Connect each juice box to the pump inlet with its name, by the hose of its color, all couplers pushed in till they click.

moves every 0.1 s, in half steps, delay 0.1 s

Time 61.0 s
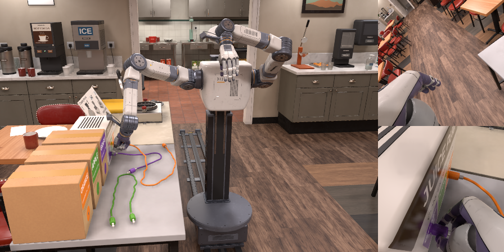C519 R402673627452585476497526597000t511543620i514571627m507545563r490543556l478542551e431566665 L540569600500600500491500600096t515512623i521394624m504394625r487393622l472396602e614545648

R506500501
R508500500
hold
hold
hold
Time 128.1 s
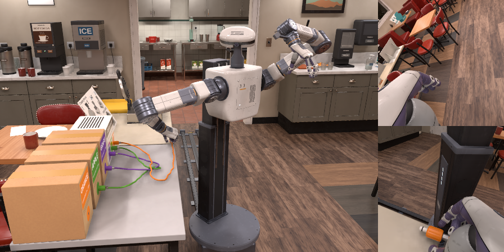C519 R474683695493587549599500514019t515523625i515570626m506543574r490540566l478539560e452605593 L629569617500600500437500577096t515512623i521394624m504394625r487393622l472396602e675540689

Rt500506500i500493500
Rt500506500i501493500
Rt500505500i501493500
Rt500505500i501493500
R500496498t501506498i501493498l500500499
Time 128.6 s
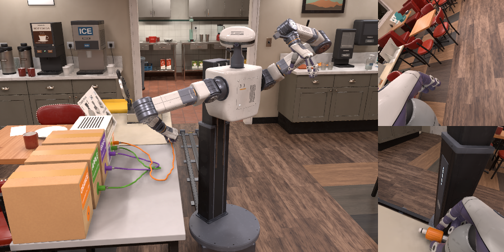C519 R474683695493587549599500514008t515529625i516562627m506543574r490540566l478539560e452605594 L629569617500600500437500577096t515512623i521394624m504394625r487393622l472396602e675540689

R499478496t501515495i502485494m500500497r500500497l501501498
R498454490500498502500t502524491i504477490l501500497
R494434473499490506500t502525491i504477490m500500497r500500497l501501497
R490424449498484509500t502518495i503483494m500500497r500500497
R487426427498478513500t502511497i500489496m500500497r500500497l501501498
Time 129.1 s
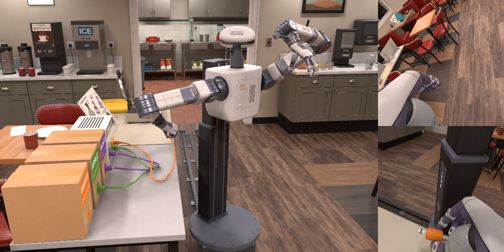C519 R473671689486587548598504520006t514531624i518560626m506543571r490540563l479540556e456595585 L629569617500600500437500577096t515512623i521394624m504394625r487393622l472396602e675540689

R485438413497476515500t502512497i499488496m500500497r500500497l500500498
R482462402495476515500t503515496i501486495m500500497r500500497l500500498
R481482394495476513500t503517495i502483494m500500497l500500498
R480496392495476513500t502511497i501489496m500500497r500501497l500501498
R478500390495476513500t502513496i501487495m500500497l500501498e593420465
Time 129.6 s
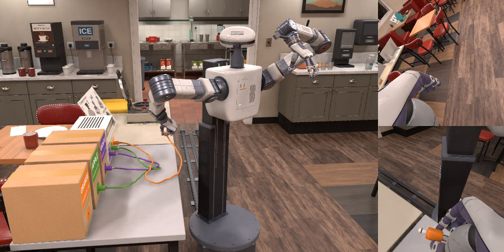C519 R468662667468586540591516538007t515530624i516560626m506543567r490540559l479540554e474576570 L629569617500600500437500577096t515512623i521394624m504394625r487393622l472396602e675540689

R478500390493476514500t503516495i503484494l500501498
R478500390492476512500t503519494i503482493m500501498r500501499
R478500392492476512500t503521493i503480492l500501499e592458479
R476502393490476512500t503523492i503478491m500501499r500501499e580458490
R476502391490476512500t504524491i505477490r499501499e567458501
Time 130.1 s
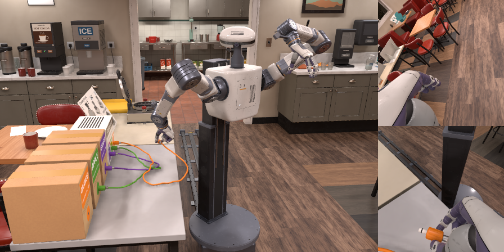C519 R462662638451583526578529555007t515530624i515560625m506544563r490541557l478542551e498560563 L630569617500600500437500577096t515512623i521394624m504394625r487393622l472396602e675540689

R476502391490476512500r499501499e558462505
R478500390488476511500r500501499e547462511
R478500392488476511500e539470511
R476500393488476511500e533476510
R476502393488476511500e524482507
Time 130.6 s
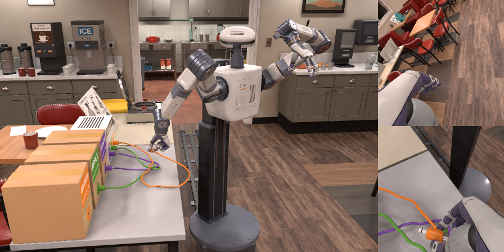C519 R455662609439579507561542567007t515531624i516560625m506545563r490543556l478542551e513551564 L629569617500600500437500577096t515512623i521394624m504394625r487393622l472396602e675540689

R476502393487476509500e520488506
R476500391487476509500t503521493i504479492e511490506
R474500393487476509500t504523491i504477490e503492505
R474500393485476507500t504520493i503479492e500496502
R475502395487476507500t504517495i500481493e502504498
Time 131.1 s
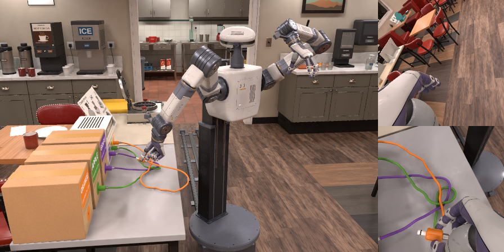C519 R449662581434573485542554573006t514531624i519560626m506545563r490543556l478542551e518548565 L629569617500600500437500577096t515512623i521394624m504394625r487393622l472396602e675540689

R474502393487474507500t505519493i500479491e501508494
R476502393485474505500
R474500393485476505500t505522492i504477491
R475502395485476505500t505524491i504477490
R473502395485476505500
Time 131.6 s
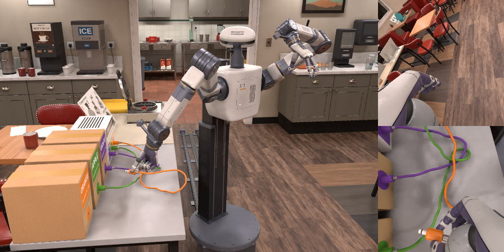C519 R442662552436567462523564573007t515531624i515560625m506545563r490543556l478542551e517550563 L629569617500600500437500577096t515512623i521394624m504394625r487393622l472396602e675540689

R474500393484476503500t504520493i502480492
R472500393484476503500t506517495
R472502393484476503500t510518494i493478490
R472506393484476501500t506522493
R473518395484474501500t504524491i503475489
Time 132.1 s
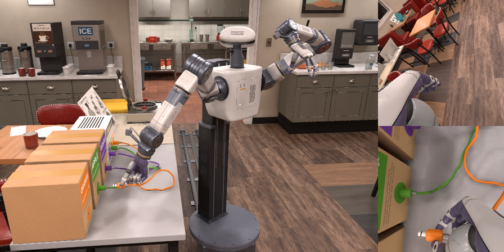C519 R435663521446558439505575566006t515531624i523559626m506545563r490543556l478542551e507557562 L629569617500600500437500577096t515512623i521394624m504394625r487393622l472396602e675540689

R474532399484474501500
R468544413486476501500t506523492
R463550428487482498500
R456542456491488498500
R455530478496494499500
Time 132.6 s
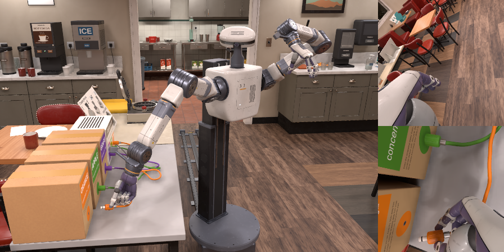C519 R428672500457550425494581558005t508532623i519559626m506545563r490543556l478542551e495568561 L629569617500600500437500577096t515512623i521394624m504394625r487393622l472396602e675540689

R468514494
hold
hold
hold
hold
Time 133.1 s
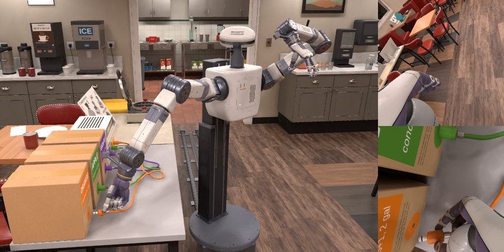C519 R423674499459550424494582557005t508532623i518559626m506545563r490543556l478542551e488575562 L630569617500600500437500577096t515512623i521394624m504394625r487393622l472396602e675540689

hold
hold
hold
hold
hold
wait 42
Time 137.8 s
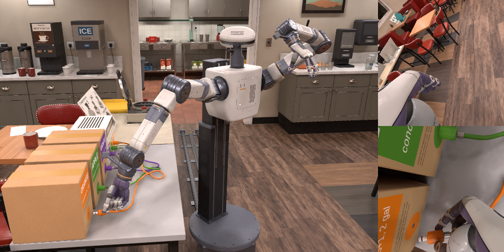C519 R423674499459550424494582557005t508532623i518559626m506545563r490543556l478542551e488575562 L629569617500600500437500577096t515512623i521394624m504394625r487393622l472396602e675540689

hold
hold
hold
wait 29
R500500500502506498500
R500500500501514494500
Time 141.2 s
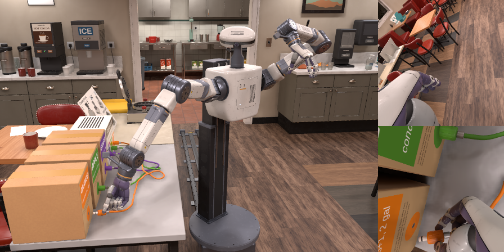C519 R422674499458550424494582557005t508532623i518559626m506545563r490543556l478542551e488575562 L629569617500600500437500577096t515512623i521394624m504394625r487393622l472396602e675540689

R500500498500520490500
R500500498502524487500
R500500498501526485500e494514499
R500500498501528485500e486514503
R498500498501528485500
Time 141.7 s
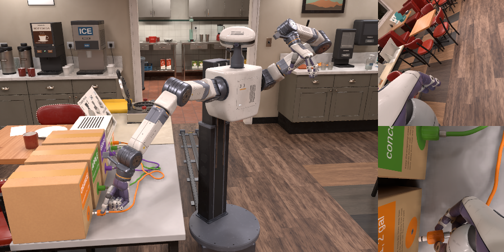C519 R422674499450555433514581557005t508532623i518559626m506545563r490543556l478542551e489577561 L630569617500600500437500577096t515512623i521394624m504394625r487393622l472396602e675540689

R498500498502526487500e481516506
R498500498502522489500
R498500498500516492500
hold
R500500500500504498500
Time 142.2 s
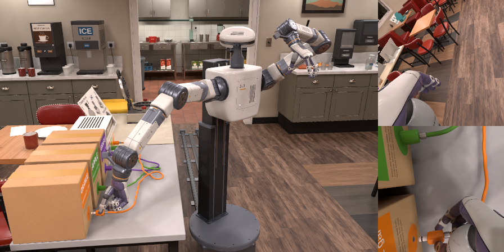C519 R421675499444561444532578554005t508532623i518559626m506545563r490543556l478542551e485581562 L629569617500600500437500577096t515512623i521394624m504394625r487393622l472396602e675540689

hold
hold
hold
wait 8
Rt509520494i501479492
hold
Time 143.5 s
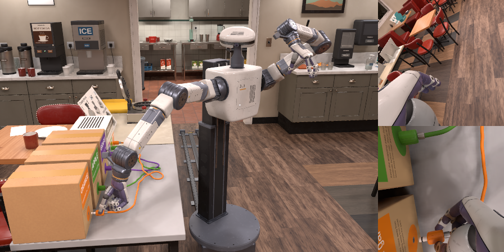C519 R421675499443561445533578553005t508532623i518559626m506545563r490543556l478542551e485581562 L629569617500600500437500577096t515512623i521394624m504394625r487393622l472396602e675540689

hold
Rt509521494i502478491
R498500500
R494500501e487502505
R490502502e483504507
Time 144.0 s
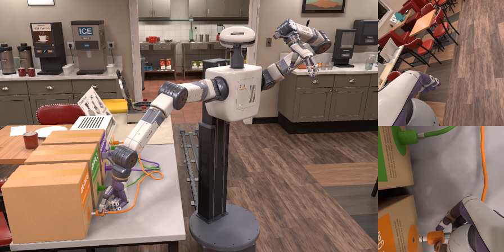C519 R421675499443561445532578553006t507531624i516559626m506545563r490543556l478542551e485581562 L629569617500600500437500577096t515512623i521394624m504394625r487393622l472396602e675540689

R488502500t509524492i504477490e482506510
R486500501t509525492i504476490e483510506
R487500498t510526491i504474489e484508509
R491500498t509522493i503477491
Rt509523492i504476490
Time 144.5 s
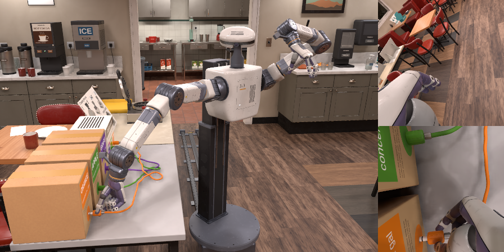C519 R418675499443561445533578553006t507531624i516559626m506545563r490543556l478542551e480583564 L629569617500600500437500577096t515512623i521394624m504394625r487393622l472396602e675540689

Rt510526491i504474488
hold
hold
R496500501
R494500499
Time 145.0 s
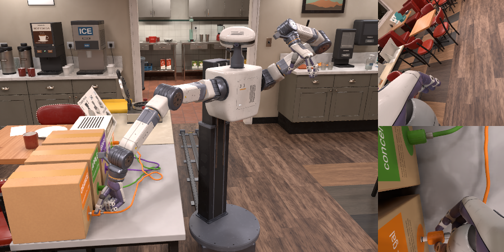C519 R418675499443561445532578553006t507531624i517559626m506545563r490543556l478542551e480583564 L629569617500600500437500577096t515512623i521394624m504394625r487393622l472396602e675540689

R491500498e487508507
R489502498e487510507
R490502500500500500500e491508504
R492500500e495504503
hold
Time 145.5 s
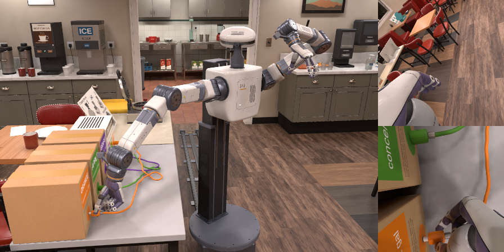C519 R417675499444562445533578554005t506532623i516559626m506545563r490543556l478542551e478584565 L630569617500600500437500577096t515512623i521394624m504394625r487393622l472396602e675540689

hold
hold
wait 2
R492502500
R489502498
R487502498e489508508
